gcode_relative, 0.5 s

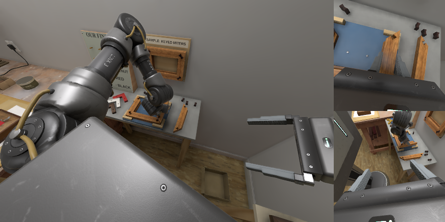R 327 -76 343, -8 79 -61, 97 20 14, 110. L 470 313 74, 58 18 -79, 29 -96 0, 36. Camera 113 41 610, 52 35 -78, 55 -83 0

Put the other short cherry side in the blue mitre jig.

T1 G91 G1 X0.0 Y0.1 Z0.0
T2 G91 G1 X-0.1 Y0.9 Z-16.4 A0.0 B0.0 C0.0 S0.3
